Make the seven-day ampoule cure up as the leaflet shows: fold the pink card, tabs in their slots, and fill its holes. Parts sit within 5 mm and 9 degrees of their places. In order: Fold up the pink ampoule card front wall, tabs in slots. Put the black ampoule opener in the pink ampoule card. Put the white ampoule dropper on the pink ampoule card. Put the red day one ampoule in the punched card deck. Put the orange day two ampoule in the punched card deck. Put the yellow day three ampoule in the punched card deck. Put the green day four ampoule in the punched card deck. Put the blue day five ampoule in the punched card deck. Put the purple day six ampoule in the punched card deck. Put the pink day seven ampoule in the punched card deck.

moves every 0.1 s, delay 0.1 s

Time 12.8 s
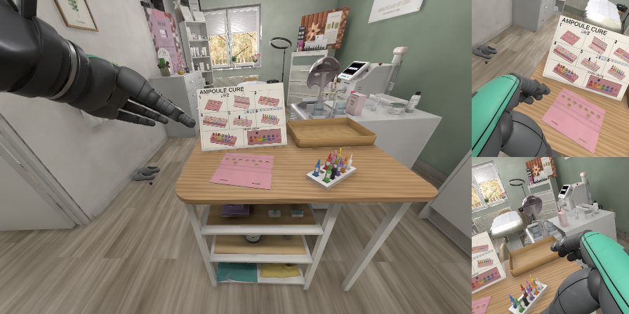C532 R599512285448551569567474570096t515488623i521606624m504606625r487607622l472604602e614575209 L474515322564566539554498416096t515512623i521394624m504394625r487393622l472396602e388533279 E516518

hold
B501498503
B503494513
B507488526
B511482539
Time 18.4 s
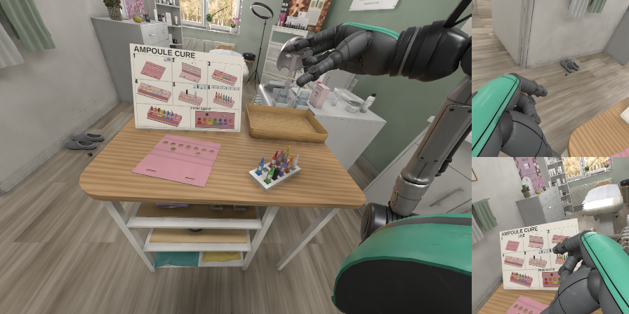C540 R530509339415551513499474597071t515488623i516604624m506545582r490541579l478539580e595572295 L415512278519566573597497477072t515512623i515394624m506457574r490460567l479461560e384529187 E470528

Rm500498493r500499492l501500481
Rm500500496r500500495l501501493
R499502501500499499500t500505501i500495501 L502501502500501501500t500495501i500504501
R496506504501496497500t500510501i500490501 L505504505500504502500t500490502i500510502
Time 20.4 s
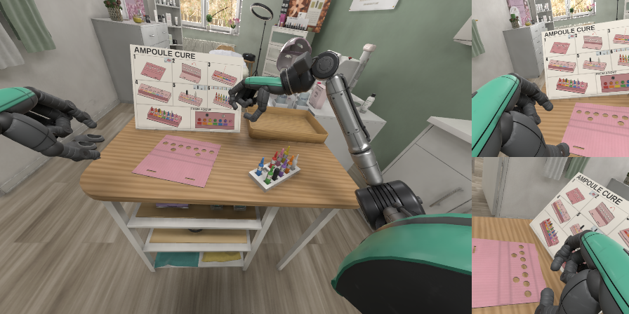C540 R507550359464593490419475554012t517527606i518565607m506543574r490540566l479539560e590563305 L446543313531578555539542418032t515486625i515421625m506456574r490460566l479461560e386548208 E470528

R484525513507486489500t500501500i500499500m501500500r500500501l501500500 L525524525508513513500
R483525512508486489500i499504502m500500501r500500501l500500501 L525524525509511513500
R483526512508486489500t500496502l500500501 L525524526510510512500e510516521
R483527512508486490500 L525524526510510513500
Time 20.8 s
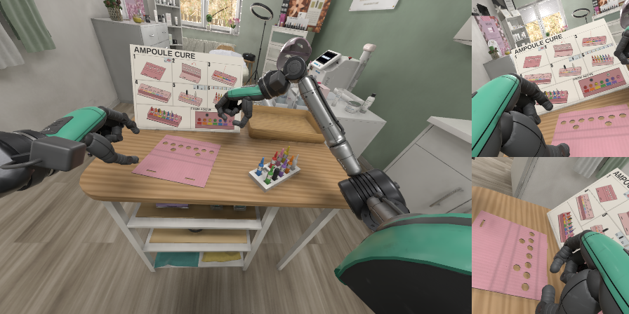C540 R501560364481598494407484534010t517529606i517565608m506543574r490540566l479539560e582562311 L456552324526576559516557419032t515486625i515421625m506456574r490460566l479461560e390555217 E470528

R485530511507487490500 L523527524510508512500
R487535509506489492500 L519533519508506510500
R491539507504492494500 L513538512506504506500
R495538504502496497500 L507537506503502503500
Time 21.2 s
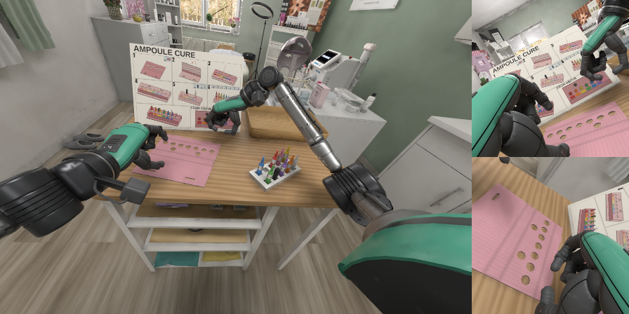C540 R496574368493600500402494517011t517528606i517566608m506543574r490540566l479539560e575563313 L463565332521573565499567425032t515486625i515421625m506456574r490460566l479461560e395563222 E470528

R498534502501499498500 L503533502501501501500
R499529500 L501527500e505513493
R500520499 L500520499e503508495
R500509499
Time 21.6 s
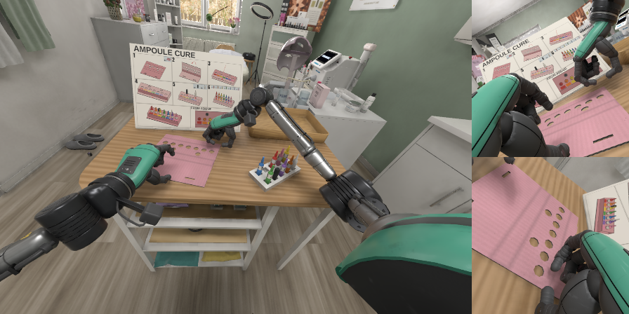C540 R495587369495600500401495516011t517528606i517566608m506543574r490540566l479539560e576567311 L464577333521573565498567426032t515486625i515421625m506456574r490460566l479461560e398569219 E470528

hold
R500499500 L500499500
hold
R499503500 L500500500
R497510499
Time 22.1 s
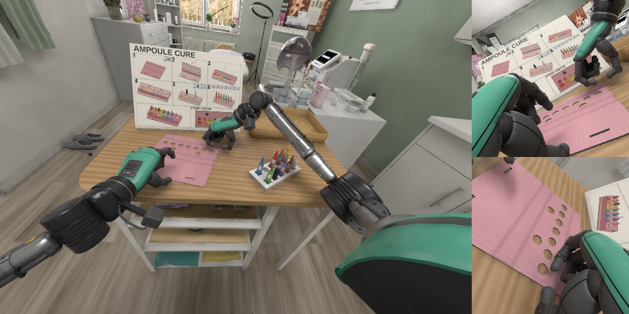C540 R495587369495600501401495516011t517528606i517566608m506543574r490540566l479539560e576568310 L464577333521573565498567426032t515486625i515421625m506456574r490460566l479461560e398570219 E470528

R496516498
R498517498
R500512499
R500506500
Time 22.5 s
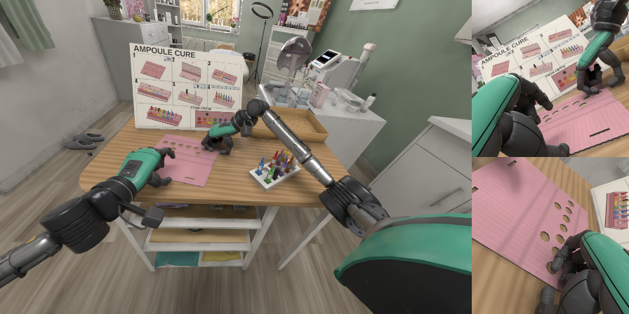C540 R494593368495600501401495516011t517528606i517566608m506543574r490540566l479539560e576570309 L464577333521573565498567426032t515486625i515421625m506456574r490460566l479461560e398570219 E470528

Rt500504501i501495500
hold
Ri500495500
Rt500503501i500495500
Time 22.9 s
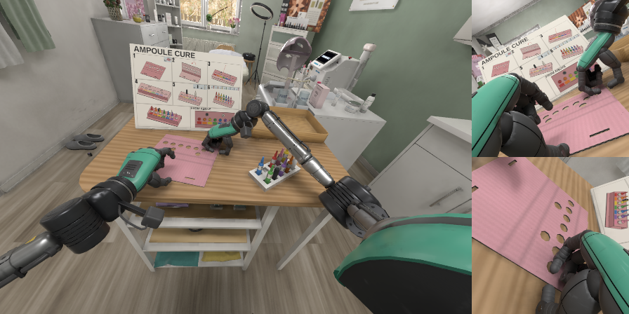C540 R494593368495600501401495516006t517531605i518561608m506543574r490540566l479539560e576570309 L464578333521573565498567426032t515486625i515421625m506456574r490460566l479461560e398570220 E470528

Ri500495500
Rt500502501i500495500
Rt500498501i500499500
Rt501501500i501498499m500500499r500500499l500500499
Rt501504498i501496497m500500497r500500497l501500497
hold
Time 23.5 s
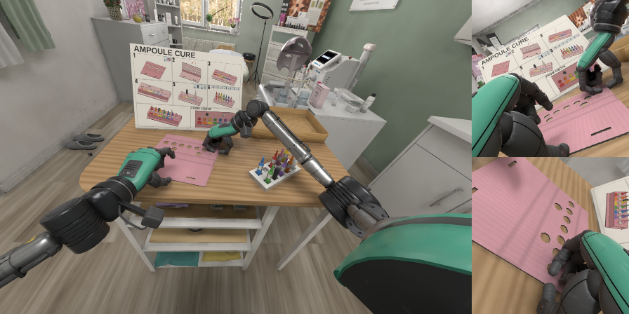C540 R494593368495600501401495516003t517533605i519558607m506543573r490540565l479539559e576570309 L464577333521573565498567426032t515486625i515421625m506456574r490460566l479461560e398570219 E470528

Rt501504499i501494498m500500497r500500497l501501497
Rm500500497r500500497l501500497
Rm500500497r500500497l501500498
Rm500500497r500500497l500500498
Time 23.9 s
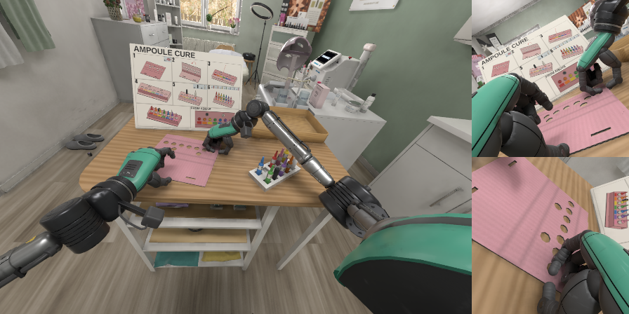C540 R494593368495600501401495516002t518534606i519558608m506543569r490540561l479539555e576570309 L464577333521573565498567426032t515486625i515421625m506456574r490460566l479461560e398570220 E470528

hold
R500502499m500500497r500501497l500500498
R500497500499500497500 L498502500
R499492500499500495500m500500497l500501498 L497503499
R498487500499500494500 L496503499
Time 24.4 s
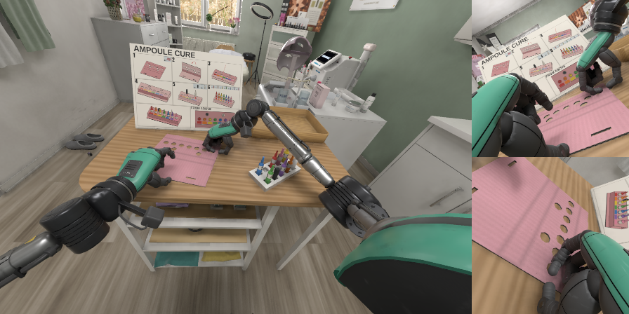C540 R494592368498600500401498516002t518533606i519558608m506543565r491541558l479539553e575568310 L464578333521573565498567426032t515486625i515421625m506456574r490460566l479461560e398570219 E470528

R498485499499499493500t500503498i500496498m500501498r499501499 L496503498
R498484500499500493500t500501499i500498499m500501500r499502500l500501500 L496503498
R497485500499500492500m500501502r500501501l500500501 L496503498
R498486500499500493500m500500503r500500502l500500502 L496503499
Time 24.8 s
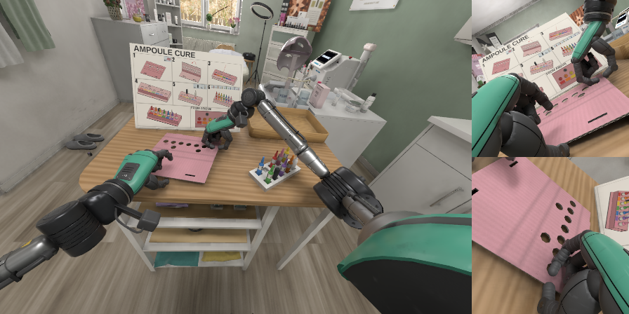C540 R494586368507600499402507516003t517533606i519558608m506544564r490542557l478541552e570564314 L462579332521573565498567426032t515486625i515421625m506456574r490460566l479461560e397570217 E470528

R498489500499500494500m500500503r500500502 L498503502
L500503508
L503502514
L503501517
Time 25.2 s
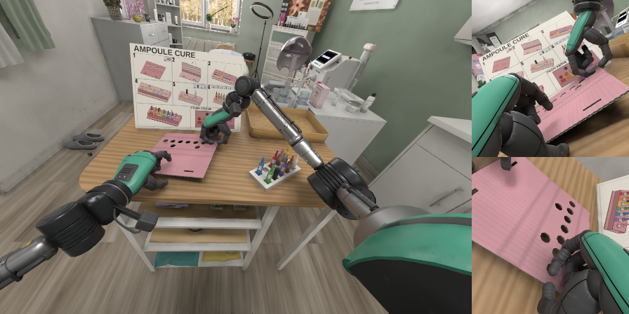C540 R493583368514599498402514516003t517533606i519558608m506544567r490542559l478541554e568562316 L461581334521573565498567426032t515486625i515421625m506456574r490460566l479461560e398571219 E470528

R501501500500500501500 L503500517
R502504500499500503500 L503500515
R502507499499500506500 L503500512
R502510499498500508500
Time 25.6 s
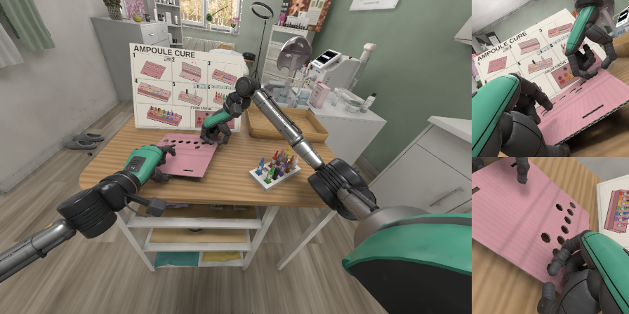C540 R494584368511599497402511516003t518533606i519558608m506544567r490542559l478541554e569564315 L462581341521573565498567426032t515486625i515421625m506456574r490460566l479461560e401571224 E470528

R502511500498500508500
R502512500498500508500
R502511500498500508500
R502510500499500507500 L500499500
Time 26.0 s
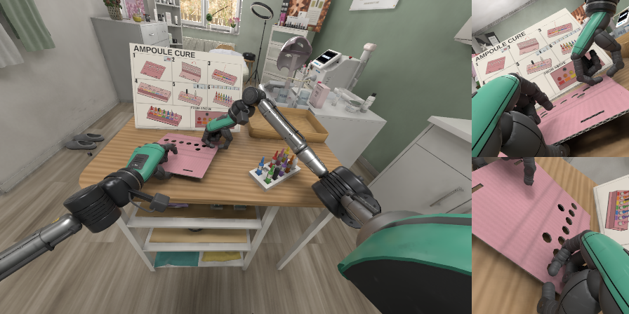C540 R494589368500600494401501516003t518533606i519558608m506544567r490542559l478541554e572567312 L463581342521573565498567426032t515486625i515421625m506456574r490460566l479461560e401571224 E470528

R502507500499501505500i500499499
Rt500501500i500499500
Rt500499500i500501500
Rt500498500i500502500
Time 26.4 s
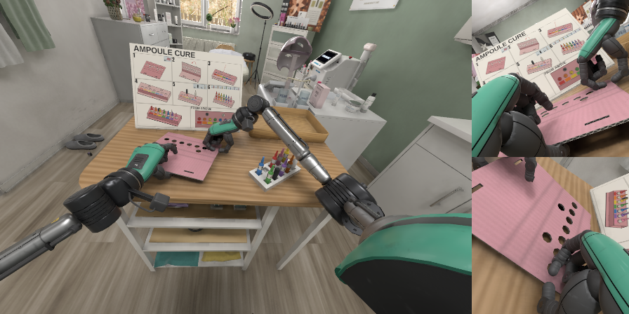C540 R494591368494600493402495517003t518533606i519558608m506544567r490542559l478541554e574569310 L463581342521573565498567426032t515486625i515421625m506456574r490460566l479461560e401571225 E470528

Rt500497500i500503500
Rt500496500i500504500
Rt500498500i499504500
Ri499504500
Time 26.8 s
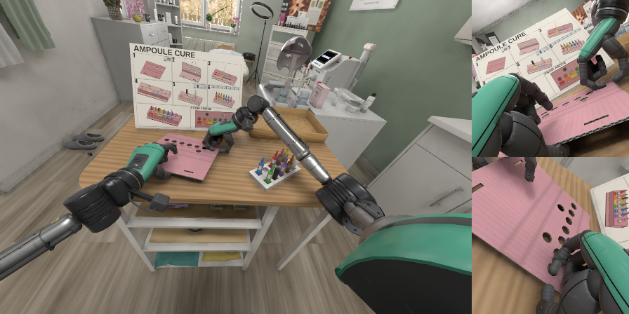C540 R494591368494600493401495516008t518530606i519562608m506544567r490542559l478541554e574569310 L463581342521573565498567426032t515486625i515421625m506456574r490460566l479461560e401571225 E470528

R500497500
R500491500
R500486501499500500500t499495500i499506500m500499503r500500502l500500502
R499484503497499500500t499490501i499510500m500499505
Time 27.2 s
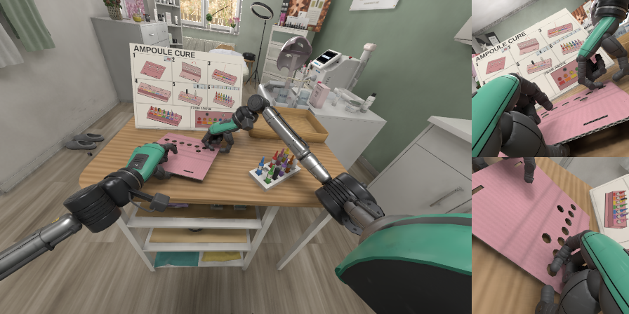C540 R494589368494600493401495516010t518529606i518565608m506544567r490542559l478541554e573568311 L463581342521573565498567426032t515486625i515421625m506456574r490460566l479461560e401571225 E470528

R497487505495499500500t498486503i498514502m500500505
R496492507494499499500t497484510i498516510m500500504r500500502l500500502
R496496508493500499500t498485515i499512515
R496498509493500499500r500500502
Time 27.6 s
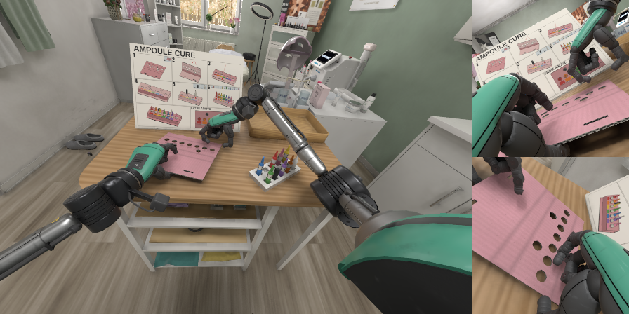C540 R493585370495599486401497516036t515512614i515583616m506544573r490542562l478541556e567565315 L463581342521573565498567426032t515486625i515421625m506456574r490460566l479461560e401571225 E470528

R496498508493500500500t500495506i500504505r500500502l500500501
R496498508493499500500
R496498508493499499500l501500501
R496498509493499499500t500499500r500499501
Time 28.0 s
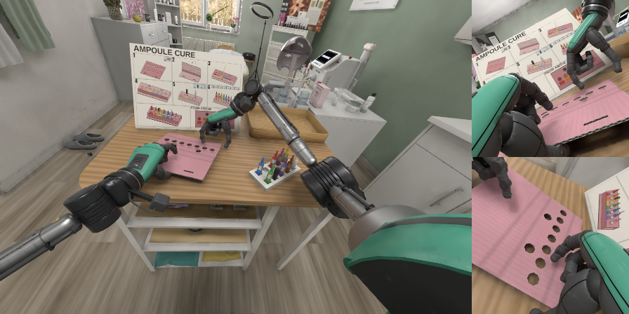C540 R492584373495597475401499515046t515505623i515589624m506543574r490542564l478541558e560560318 L463581342521573565498567426032t515486625i515421625m506456574r490460566l479461560e401571225 E470528

R496498509493500499500l501499501
R495498508494500499500r500499501
R496498508494500499500r500499501
R496498508493499499500l500499501
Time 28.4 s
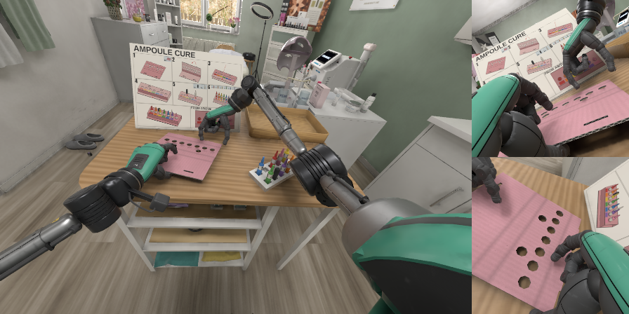C540 R490583376497594466401502515047t515504623i515590624m506543574r490541565l479540559e552554321 L463581342521573565498567426032t515486625i515421625m506456574r490460566l479461560e401571225 E470528

R496498508493499499500
R495498508494500499500
R497498505496500500500
R499498502498500500500
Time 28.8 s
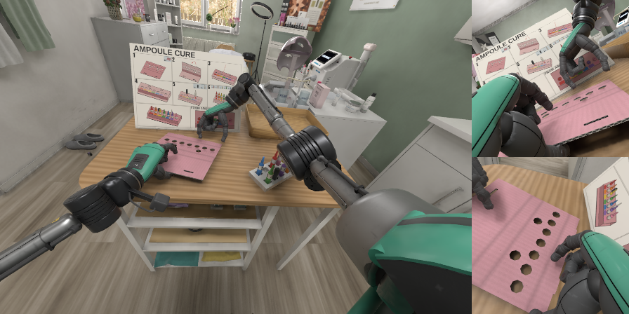C540 R488582379498590457401504514047t515504623i515590624m506543574r490540566l478539560e542543322 L463581342521573565498567426032t515486625i515421625m506456574r490460566l479461560e401571225 E470528

hold
hold
hold
R502504501500502500500 L499499501501501500500
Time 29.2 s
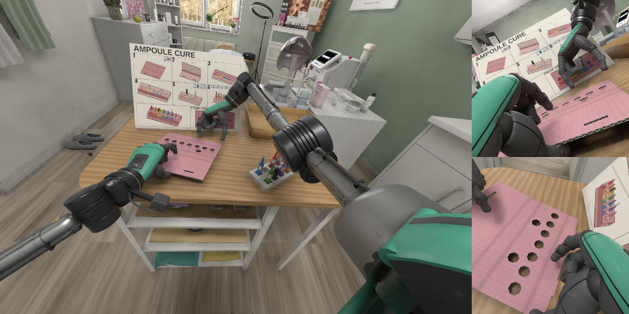C540 R488582380498590456401505514047t515504623i515590624m506543574r490540566l478539560e541542323 L463581342521573565498567426032t515486625i515421625m506456574r490460566l479461560e401571225 E470528

R504508502500504500500 L499498502
R504512502 L498498503500502500500
R502513501500502500500 L499497503
R500513500 L499497502500502500500
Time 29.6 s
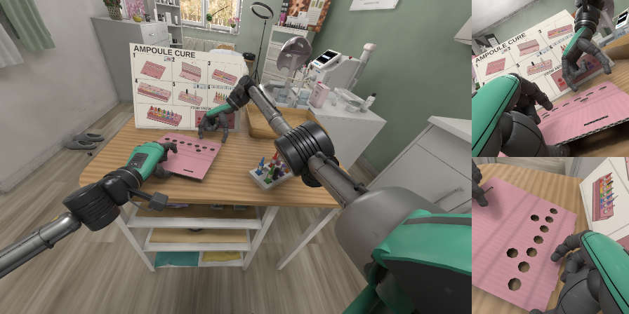C540 R489586380497590456402505517047t515504623i515590624m506543574r490540566l478539560e543546322 L462580343522572565496568426032t515486625i515421625m506456574r490460566l479461560e400569225 E470528

R500512500 L500496502500502500500
L500489503
L500481506e495484509
R500508499 L501470511
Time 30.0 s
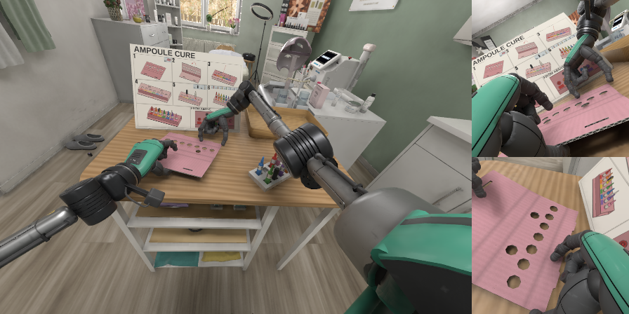C540 R489588381495590457402503518047t515504623i516589623m506543574r490540566l478539560e542546323 L462577344524572565495568427033t515486625i515421625m506456574r490460566l479461560e399566228 E470528

Ri498501501 L502462516t500499500
Ri498501501 L504459521
Ri498501501 L505460526t500497500
L505463532
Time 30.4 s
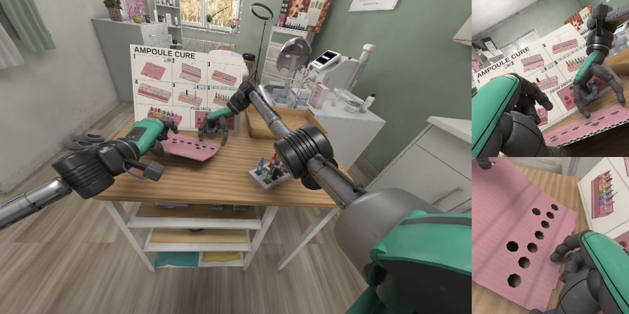C540 R489587381493590457402502518047t515504623i516588624m506543574r490540566l478539560e543547323 L463562351524572565495568427034t515488625i515421625m506456574r490460566l479461560e399556237 E470528

L506467536500500501500t500496499
L507471539t500495499e517472531
Ri498502500 L508476542e522473531
L508482545t500495500
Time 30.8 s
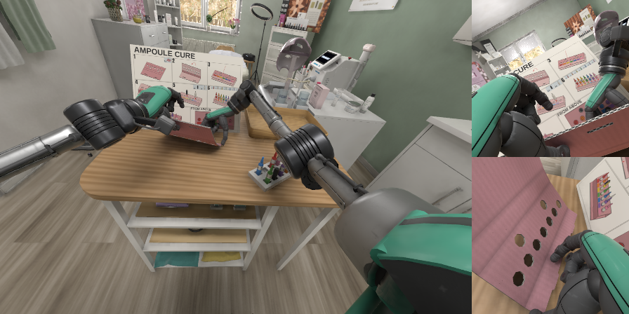C540 R489587382493590457402501518047t515504623i515588624m506543574r490540566l478539560e543546323 L466549365524573565494567426033t515487624i515421625m506456574r490460566l479461560e406545250 E470528

Ri498503500 L509487547
Ri498503501 L509494548
L509499549
L508506549
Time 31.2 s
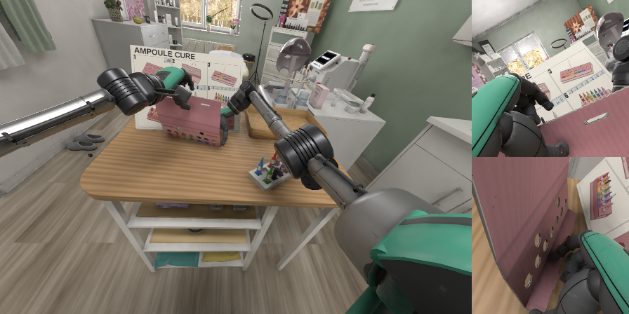C540 R489587382493590457402501518047t515504623i515588624m506543574r490540566l478539560e543547323 L470544383524573564494567426030t515484624i515421625m506456574r490460566l479461560e421537262 E470528

Ri498504500 L507510546t500499500
L504510535
L502506525t499500500
L500504516
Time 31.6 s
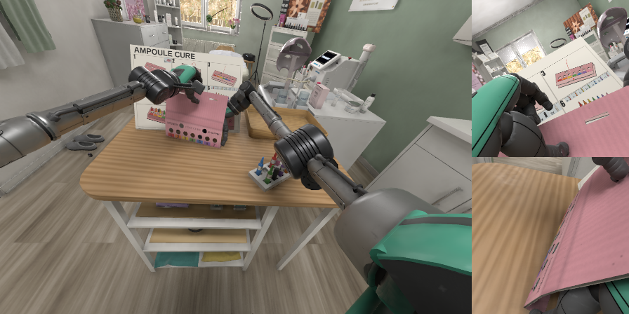C540 R489588381494590457402502518047t515504623i516589625m506543574r490540566l478539560e542547323 L473547398524573564494567426031t515485624i515421625m506456574r490460566l479461560e440532269 E470528

Rt499500500 L499503509
Ri497503499
Lt499494500
L497501498
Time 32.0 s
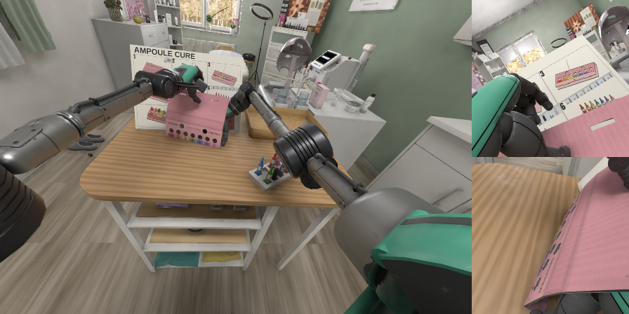C540 R489588381493589456402502518047t514504623i515590624m506543574r490540566l478539560e542546323 L474547401524573564494567426035t515489624i515421625m506456574r490460566l479461560e445532270 E470528

L496500491t499494500
Rt500501501 L495499484t499494500
L493498473e450503485
Rt502500500 L491495463
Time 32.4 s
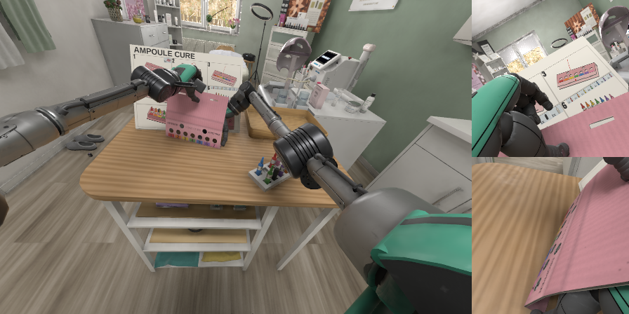C540 R489588381494590456402502518047t513504623i515590624m506543574r490540566l478539560e542546323 L473546396523573565494567426030t514483624i515421625m506456574r490460566l479461560e431531267 E470528

L489496454
L488500450t500501500
L488507450t501501500
L489514451t501502500e461518467
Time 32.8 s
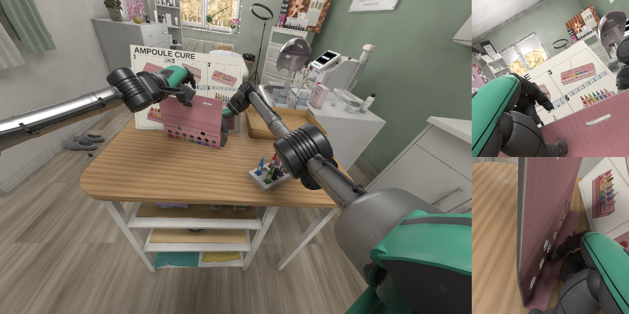C540 R489588381494590457402502518047t515504623i515589624m506543574r490540566l478539560e542547323 L469544378523572565495568427029t514483624i515421625m506456574r490460566l479461560e411539255 E470528

L490521454t501502500
L491524459
L493522469
L495518479t500501500
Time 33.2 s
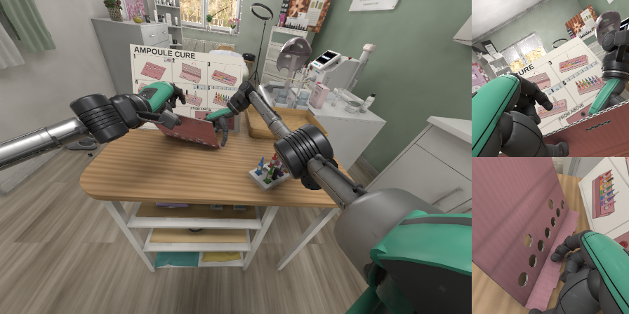C540 R489588381494590457402502518047t515504623i515589624m506543574r490540566l478539560e543547323 L465552360523572565494568427031t515485624i515421625m506456574r490460566l479461560e401547243 E470528

R500506500 L497511489
R500504500 L498505496
R500502500
R500500500
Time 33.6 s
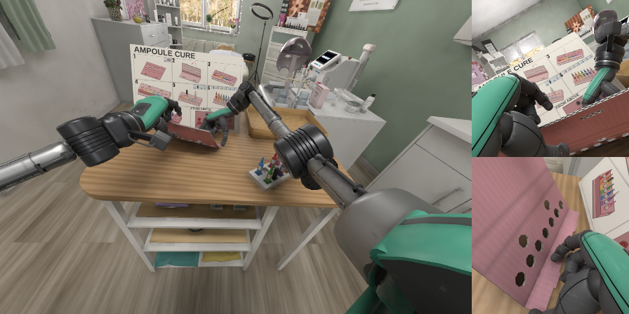C540 R489588381495590456402503518047t515504623i515589624m506543574r490540566l478539560e543546322 L464555355523572565494568427032t515485624i515421625m506456574r490460566l479461560e399549240 E470528

R500498500
R500496500 L500501499
R500492499i500501500 L499506495
R500490499i501499500 L498512489
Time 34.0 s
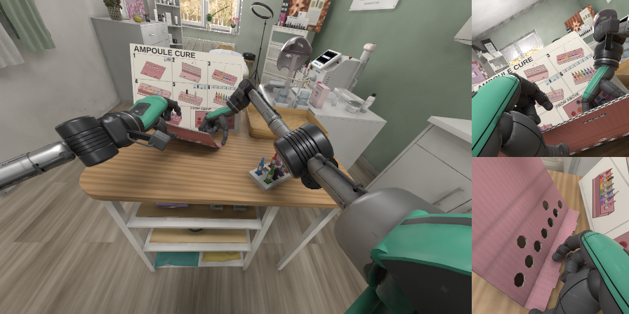C540 R489586381496590456402504518048t515504623i513592624m506543574r490540566l478539560e543546322 L464556355523572565494568427032t515485624i515421625m506456574r490460566l479461560e399549239 E470528

R500489499i502498500 L497518485
R500489499i502498500 L497522484500500499500
R499492497502500499500i501498500 L497524485e496514485
R499496492505500499500 L498525487
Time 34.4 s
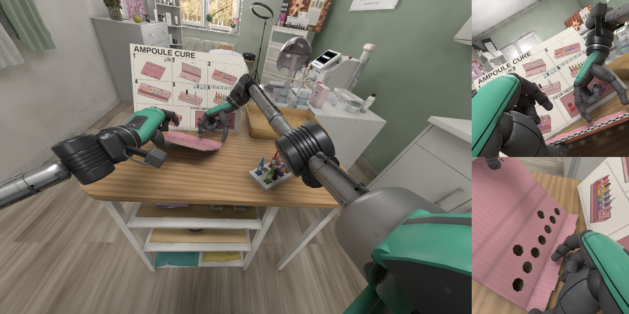C540 R489582380496590456402505518047t515504623i515590624m506543574r490540566l478539560e544546322 L463564349524572565495568427032t515485624i515421625m506456574r490460566l479461560e397555233 E470528

R498498486508500499500 L498526488
R497498482509500498500 L499526490
R496498481510500498500 L499523492
R495498481510500498500 L499520494
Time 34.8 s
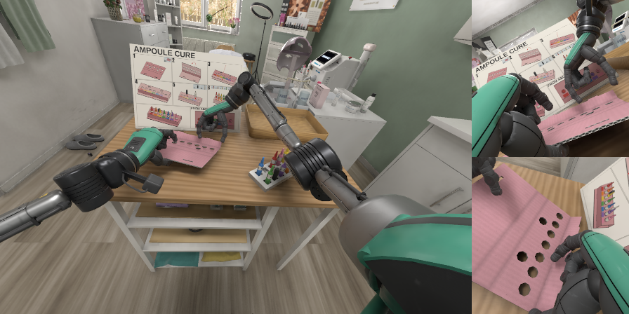C540 R488581375499594467402505518047t515504623i515589624m506543574r490540566l478539560e554557320 L462574345524572565495568427032t515485624i515421625m506456574r490460566l479461560e397562228 E470528

R495498482510500498500e521513494 L499513496
R496497482509500498500 L500506499
R497498484508500498500 L500501500
R497499488506500499500
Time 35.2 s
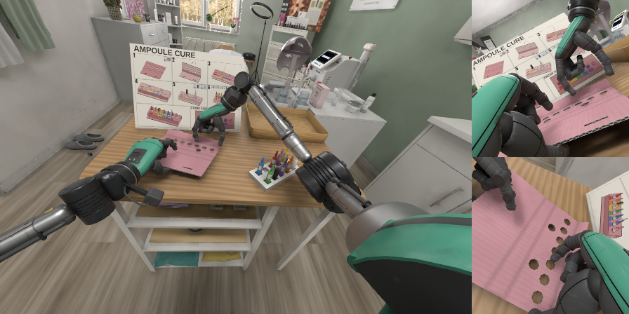C540 R486580368502598481402506519047t515504623i515589624m506543574r490540566l478539560e562561317 L462578344524572565495568427032t515485624i515421625m506456574r490460566l479461560e398564227 E470528

R498500493
R499500497501500500500
hold
hold
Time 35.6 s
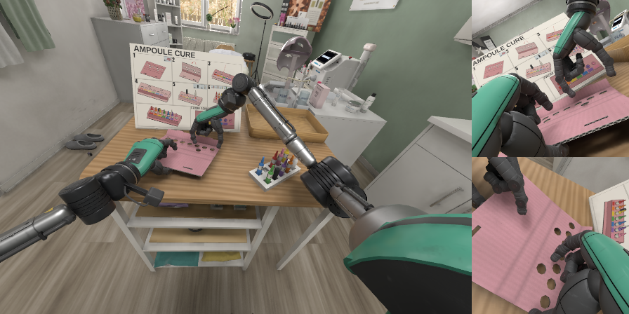C540 R486580366502599485402505520047t515504623i515589624m506543574r490540566l478539560e563562317 L462578344524572565495568426032t515485624i515421625m506456574r490460566l479461560e398564227 E470528

R500505502 L500500501
R499511504500501500500 L499501503500501500500
R499516504 L499502504
R500517502500501500500 L499502503500501500500
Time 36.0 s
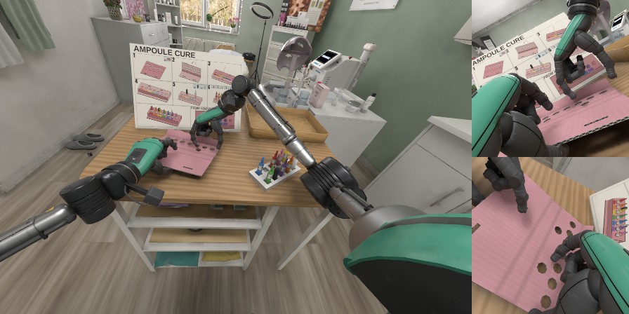C540 R485583367502599485402505520047t515504623i515589624m506543574r490540566l478539560e563563316 L462579345524572565494568426032t515485624i515421625m506456574r490460566l479461560e398564227 E470528

R500515501 L499501502500501500500
R501513500 L499499503500501500500
R501510500 L500492505
L501484508
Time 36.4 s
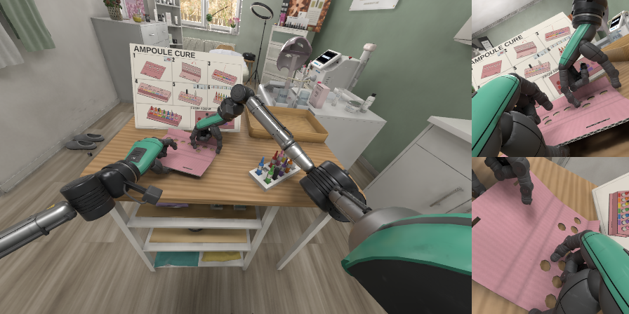C540 R485588368501599486402504521047t515504623i515589624m506543574r490540566l478539560e564565315 L461579346525572564493568427033t515487624i515421625m506456574r490460566l479461560e398563229 E470528

L502475514e499479516
L504470520t500497500
R501507500i500501501 L505469526
Ri500501501 L507474531t501494500
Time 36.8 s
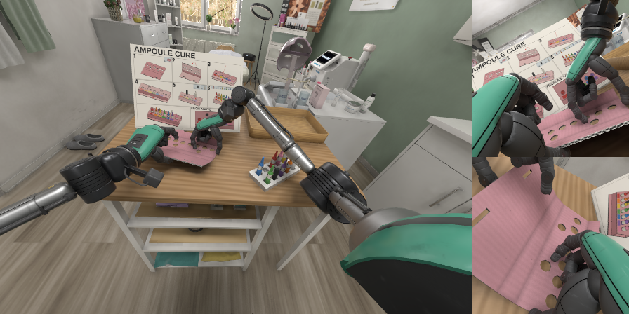C540 R485588368500599486402503521047t515504623i515589623m506543574r490540566l478539560e564566315 L462569352525572564493568427036t514490624i515421625m506456574r490460566l479461560e399555236 E470528

L508480535t501493500
L508487536t501492500
L507494532t501492500
L505499525
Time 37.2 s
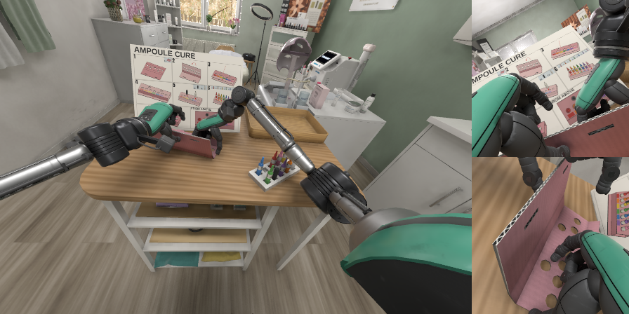C540 R485588368500599486402503521047t515504623i515589624m506543574r490540566l478539560e564566315 L465561365525573564493567426033t515487625i515421625m506456574r490460566l479461560e405548247 E470528

L502501514t500495499
L500501504
L497501492
L494503481t500498500e486503485
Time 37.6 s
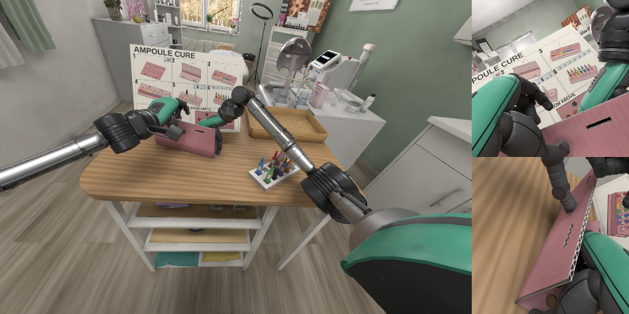C540 R485588368500599486402503521047t515504623i515589624m506543574r490540566l478539560e564566315 L466561369525573564493567426030t516483624i515421625m506456574r490460566l479461560e406548249 E470528

L492508470t500499500
L491514464
L492517468t499499500
L495516477t499500500
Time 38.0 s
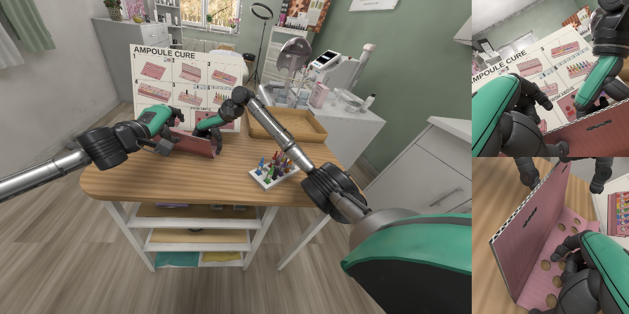C540 R485588368500599486402503521047t515504623i515589624m506543574r490540566l478539560e564566315 L463564357525572565494568427030t515484624i515421625m506456574r490460566l479461560e399553238 E470528

R501505500 L498510489
R501502500 L499504497t500501500
R500500500 L500501500t500502500
R500498500
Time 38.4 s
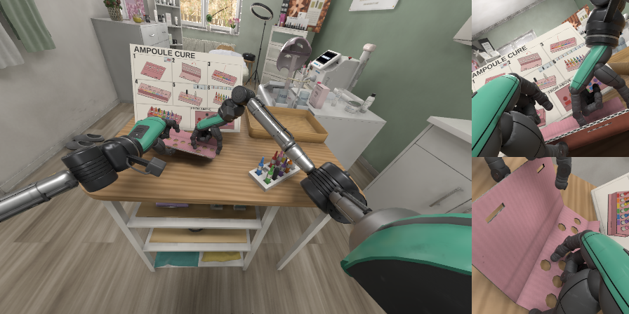C540 R485588367501599486402504521047t515504623i515590624m506543574r490540566l478539560e564565315 L463568352525572564493568427031t515484624i515421625m506456574r490460566l479461560e398555235 E470528

R500496500i499501500
R500494500 L499501499
R500492499i500499500 L499505495
R500490499 L498511491
